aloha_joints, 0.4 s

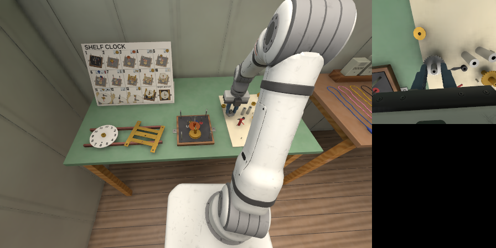R joints 10 25 114 0 41 -10, 529 -85 43, 0 0 -100, 0 -100 0, 27. Torso joints 410. Camera -2 150 625, 60 0 -80, 0 -100 0
[0.179, 0.437, 1.981, 0.001, 0.722, -0.178, 0.25, 0.410]

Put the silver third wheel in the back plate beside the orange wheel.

[0.179, 0.437, 1.980, 0.001, 0.723, -0.178, 0.02, 0.410]
